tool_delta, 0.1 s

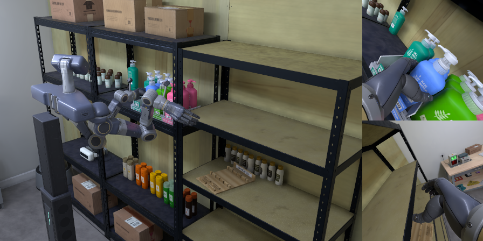R 60 654 1727, 80 48 35, 40 0 -92, 77, tips 15 0 124, 21 93 125, 4 92 126, -13 93 122, -27 93 108. L -186 697 2234, 95 22 23, 24 0 -97, 80, tips 14 1 124, 20 -94 125, 3 -95 125, -14 -96 121, -28 -94 108. Base. Camera 1139, 0 37 93, 100 0 0

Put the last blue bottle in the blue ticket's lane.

R500500499500500500501t500500500i500501500m500501500r500501500l500501500 L501500499500500500485t505454494i500524500m501511499r501508501l500500500 B500500500
